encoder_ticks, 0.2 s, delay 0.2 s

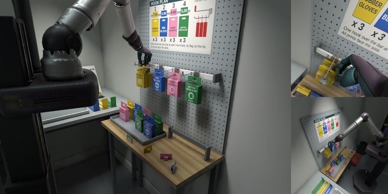R joints -36 46 21 84 97 -23 -76, 510 498 424, 4 28 -96, 95 28 11, 6, tips 15 36 124, 24 57 125, 6 58 125, -10 41 61, -21 40 55. Torso joints 914. Base. Camera 84 -668 606, 34 89 -31, 93 -35 0
1643,2577,2285,3009,3153,1785,1185,6,15,36,124,24,57,125,6,58,125,-10,41,61,-21,40,55,914,0,0,2048

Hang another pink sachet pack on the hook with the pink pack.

1568,2577,2235,3165,2852,1749,1582,7,15,36,124,23,57,125,6,58,125,-10,42,64,-21,39,59,914,0,0,2048
